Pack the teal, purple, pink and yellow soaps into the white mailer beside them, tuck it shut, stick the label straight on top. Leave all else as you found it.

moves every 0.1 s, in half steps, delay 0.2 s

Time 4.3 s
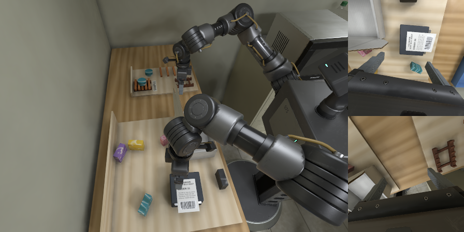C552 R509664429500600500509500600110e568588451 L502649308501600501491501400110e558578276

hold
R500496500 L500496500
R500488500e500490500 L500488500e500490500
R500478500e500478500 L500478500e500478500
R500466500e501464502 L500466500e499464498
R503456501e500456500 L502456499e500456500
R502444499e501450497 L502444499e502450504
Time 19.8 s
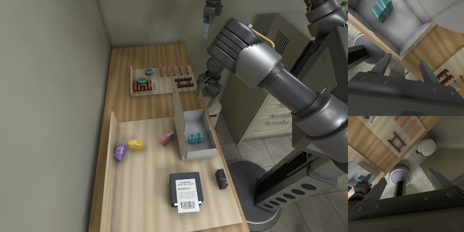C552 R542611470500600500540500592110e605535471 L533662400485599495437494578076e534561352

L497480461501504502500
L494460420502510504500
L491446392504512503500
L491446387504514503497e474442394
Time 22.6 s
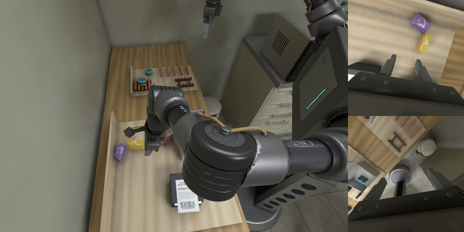C552 R541611470500600500540500592110e605535471 L470662337473596503493495600051e514569283

L450552573495512503500
L466540552497510504500
L484524529
hold
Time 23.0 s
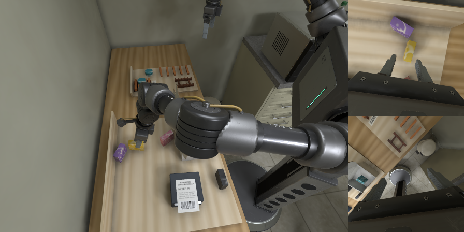C552 R541611470500600500540500592110e605535471 L458672351472596501502500600051e511579304

hold
L501500502500500500500
hold
hold
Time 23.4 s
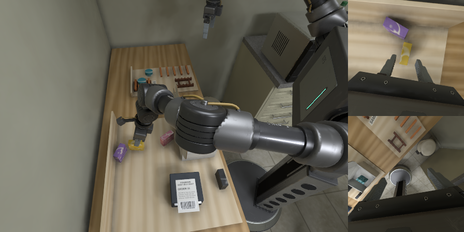C552 R542611469500600500540500592110e605535471 L457675353471596501504500600051e511582308

hold
L495522498
L487544498500502500500
L482562496
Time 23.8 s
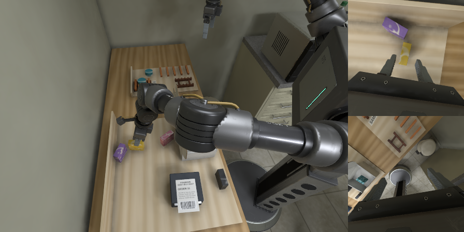C552 R541611470500600500540500592110e605535471 L457675354471596501504500600051e511582309

L479560499
L484550499
L488536499
L495518498
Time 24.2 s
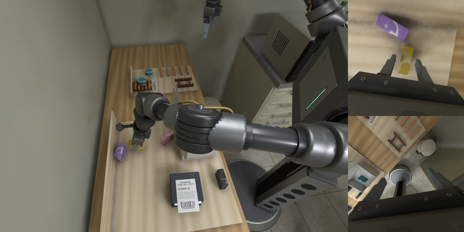C552 R541611470500600500540500592110e605535471 L454686353471596501505500600051e511590312

hold
L500500500
L500500500500500500464
hold
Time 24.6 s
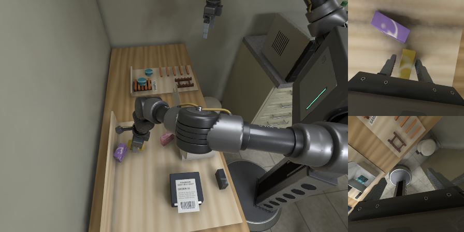C552 R542611470500600500540500592110e605535471 L452689353471596501505500600051e511594314

hold
hold
hold
hold
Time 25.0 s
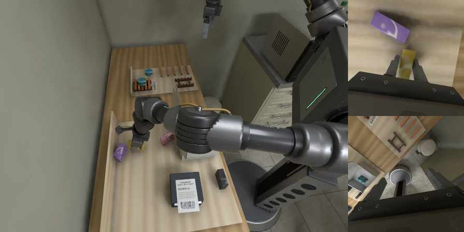C552 R541611470500600500540500592110e605535471 L452690353471596501505500600028e511594314

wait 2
L500478500
L500454500
L500420500
L504398500
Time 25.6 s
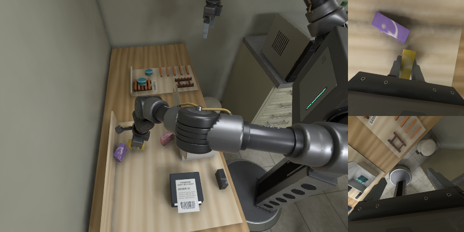C552 R541611470500600500540500592110e605535471 L452687353471596501505500600024e511593313

L519384492505498504500
L536382488508496507500
L551386480511496508500
L558388481511496508500
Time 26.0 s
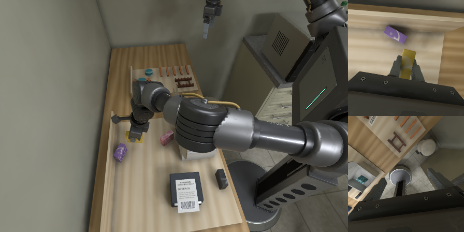C552 R541611470500600500540500592110e605535471 L454668352469595503504498600024e511581308

L562392481510494506500
L565394486510494506500
L568396487507494505500
L571396490506494503500
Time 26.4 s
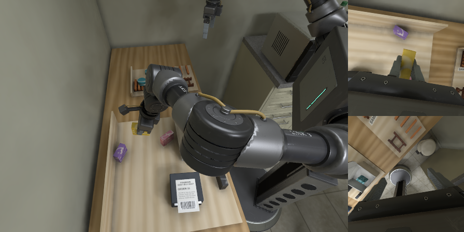C552 R541611469500600500540500592110e604535471 L464649349464593508502492600024e514566292

L575398492505494502500e540418472
L580400497505494502500e550402483
L585408503503494501500e555400496
L591414511e557406506
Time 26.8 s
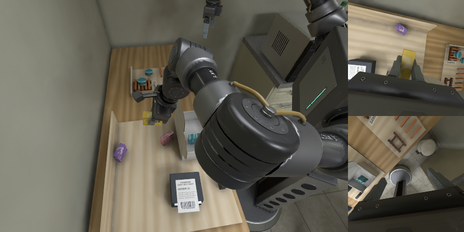C552 R541611470500600500540500592110e605535471 L479627347460591511498487599024e519554283

L598426523499496498500e559412523
L602440535499494498500e553422537
L607466550498494496500e540442558
L604492561497494495500e526458576
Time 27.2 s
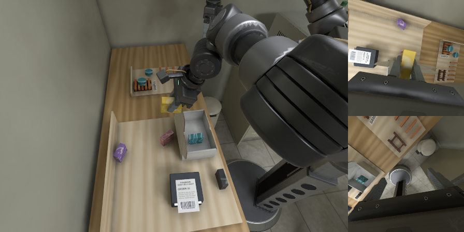C552 R542611470500600500540500592110e604535471 L494613349460591511495486599024e530535283

L597526569496494493500
L586554570494494492500
L566582562494496492500
L547600552493496490500
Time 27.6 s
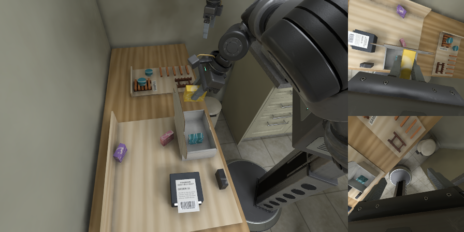C552 R542610469500600500540500592110e604535471 L514610359461592508491487599024e537526296

L528614537491494491500e471558596
L514622527491494491500e470570590
L505624518491496491500e467580576
L498624513491498491500e463588562
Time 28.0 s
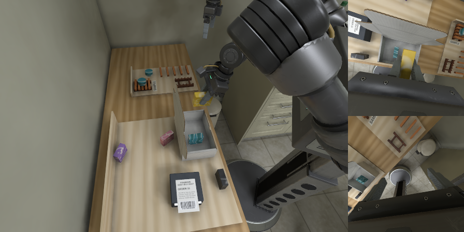C552 R542611470500600500540500592110e605535471 L524631370467594500486495599024e533534317

L490624507e462596547
L487620505e461602534
L488596502
L488568499
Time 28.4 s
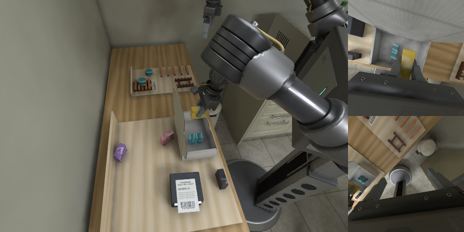C552 R542611470500600500540500592110e605535471 L524652372471596495485500599024e526550330

L495534498
hold
hold
hold
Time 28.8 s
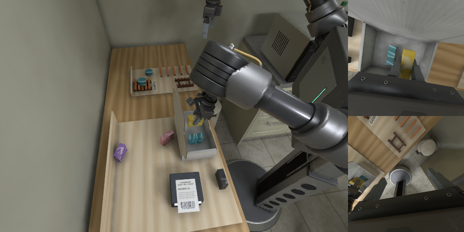C552 R541611470500600500540500592110e605535471 L522667373471596495485500599024e522563333

hold
L501524502
L502552504
L504576503
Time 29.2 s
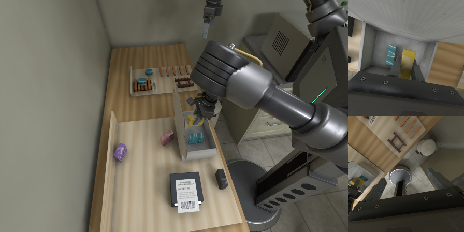C552 R542611470500600500540500592110e605535471 L522667373471596495485500599024e522563333

L501578502
L501572502
L500556500
L502538499e500524509
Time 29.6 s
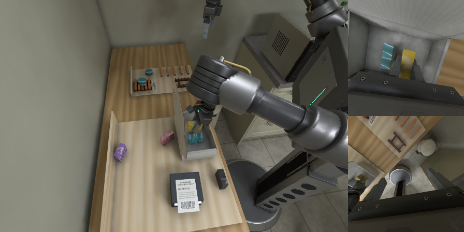C552 R542611470500600500540500592110e605535471 L522679373471596495485500599024e520574336

L502524499e500512504
L500510500
L500502500
hold
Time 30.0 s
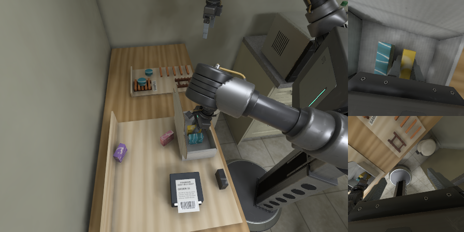C552 R542611470500600500540500592110e605535471 L522688373471596495485500599024e520580338

hold
L500500500500502500510
L500500500500502500509
hold
hold
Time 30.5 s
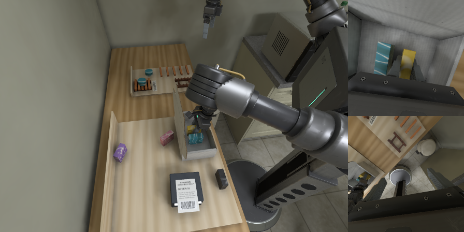C552 R541611470500600500540500592110e605535471 L522689373471596495485500599025e520581338

L500488500
L502468499
L500438500
L502410499
L497390504508494503500
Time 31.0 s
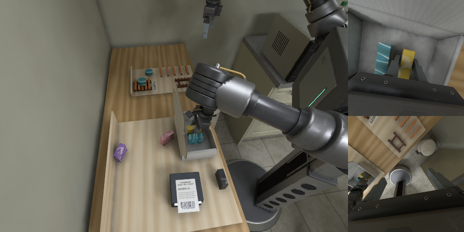C552 R541611470500600500540500592110e605535471 L522686373471595496486500599033e520579338

L494380510518488509500e511406460
L487380518528482510500e514408454
L481378528530480509500
L474384536530480505503
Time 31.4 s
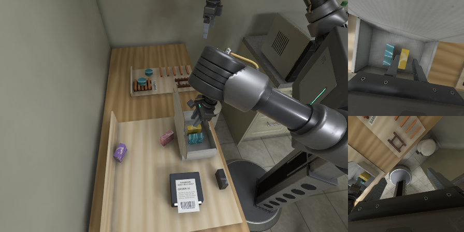C552 R542611470500600500540500592110e605535471 L522670374470595498484497599033e521564332

L468386542527482500500
L461390545524482494505
L458392549521482489500
L454398551518484486500e516464474
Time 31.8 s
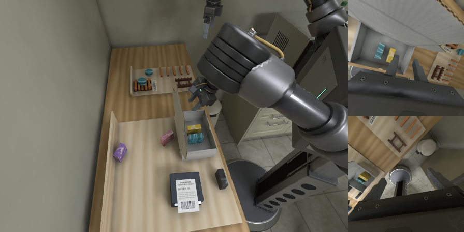C552 R542611470500600500540500592110e605535471 L517644380464592514470475592036e524549322

L452402550516484483500e516470487
L446404548513486477505e514476502
L441404547510486472500
L432424533507486467503
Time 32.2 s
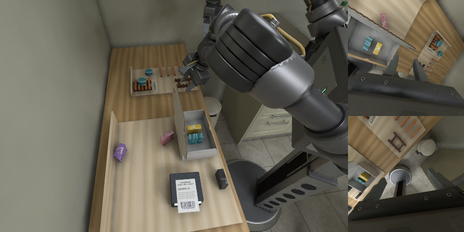C552 R542611469500600500540500592110e605535471 L510626389469593521459468585038e527542317

L420452515503484462500
L423496486500486457500
L443544460496488454500
L468582438495490455504
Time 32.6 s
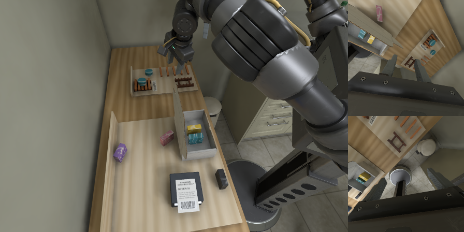C552 R542611470500600500540500592110e605535471 L496609396489596524443474578046e529541323

L483598430493492461500
L489602427495494473500
L493602431497496486500
L495604435
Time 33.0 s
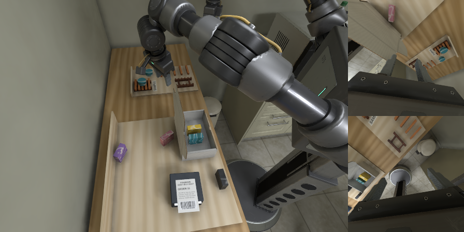C552 R541611470500600500540500592110e605535471 L488621387516596521434495575050e524552328

L496606437500500500500
L498606440e470554425
L501610441
L503612446
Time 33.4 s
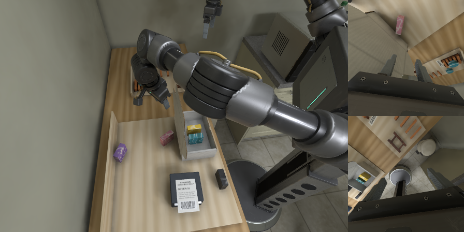C552 R542611470500600500540500592110e605535471 L486641374522596520432500574050e516564316

L504612453
L507602465
L509580479
L508550494
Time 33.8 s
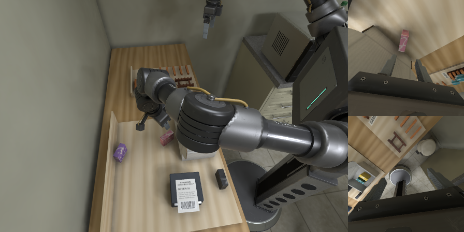C552 R542611470500600500540500592110e605535471 L486660364522596520432500574050e512576305

L506522499
hold
hold
hold
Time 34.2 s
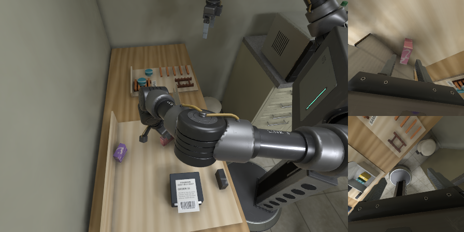C552 R541611470500600500540500592110e605535471 L488675361522596520432500574050e511584302

L504522503500502500500
L509546509
L515562510500504500500
L513558511
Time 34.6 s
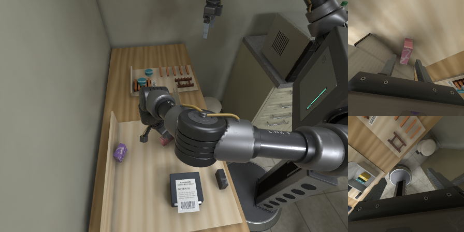C552 R542611470500600500540500592110e605535471 L488675361521596520432500574050e511584302

L512548510
L510538506
L505520504
hold
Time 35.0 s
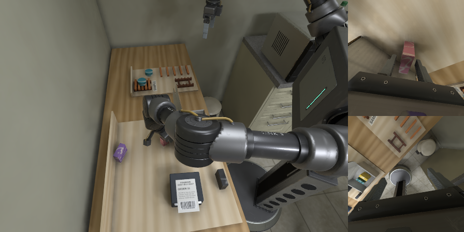C552 R541611470500600500540500592110e605535471 L491687363522596519434500575050e510592305

hold
L500498500500500500465
hold
hold
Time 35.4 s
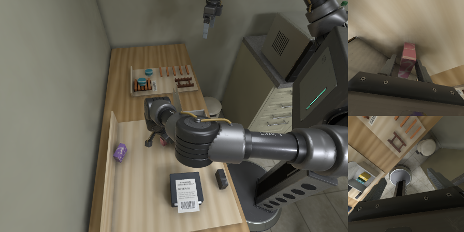C552 R542611470500600500540500592110e605535471 L491690364522596520434500575050e510594306

hold
hold
hold
hold
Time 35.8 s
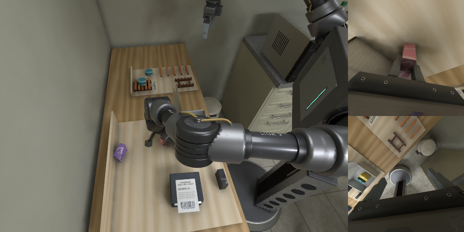C552 R542611470500600500540500592110e605535471 L491689364522596520434500575024e510594306

hold
L502482499
L502464499e499466494
L500438500e503452494
L500424496
L501406479
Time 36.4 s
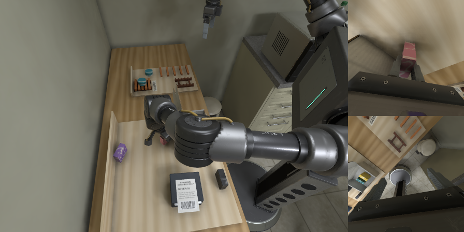C552 R541611470500600500540500592110e605535471 L491685363522596520434500575024e510591305

L502398461
L501394445
L502396438
L503394437
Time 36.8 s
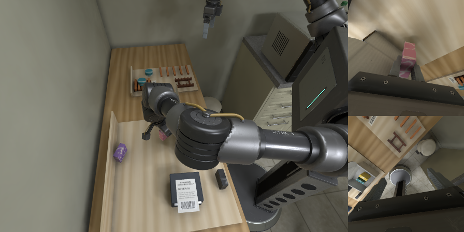C552 R542611470500600500540500592110e605535471 L491667359521596520434499575024e511580299

L505396441498506501500
L505394441501526511500e530422446
L506394443505548522500e538416444
L508394442507566530500e545414440
